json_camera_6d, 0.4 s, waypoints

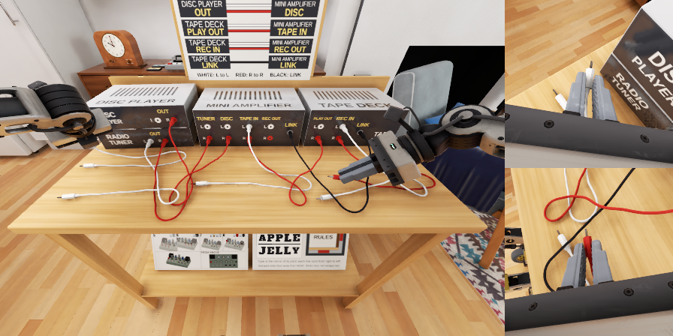R 219 17 438, -73 42 54, 18 -65 74, 10. L -448 -76 507, -53 17 83, 71 -46 54, 10. Base. Head -1 41. Camera 344, 0 -75 -66
{"right": {"position": [0.219, 0.017, 0.438], "rotation": [-0.664, -0.636, -0.394, 0.178, -0.646, 0.742], "gripper": 0.010}, "left": {"position": [-0.448, -0.076, 0.507], "rotation": [-0.470, -0.874, -0.124, 0.705, -0.457, 0.542], "gripper": 0.010}, "base": [0.000, 0.000, 0.000], "head": [-0.017, 0.715]}

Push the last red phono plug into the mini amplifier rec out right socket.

{"right": {"position": [0.175, -0.063, 0.407], "rotation": [-0.551, -0.811, -0.195, 0.573, -0.538, 0.618], "gripper": 0.000}, "left": {"position": [-0.402, -0.113, 0.473], "rotation": [-0.353, -0.934, -0.056, 0.848, -0.344, 0.404], "gripper": 0.000}, "base": [0.000, 0.000, 0.000], "head": [-0.014, 0.713]}
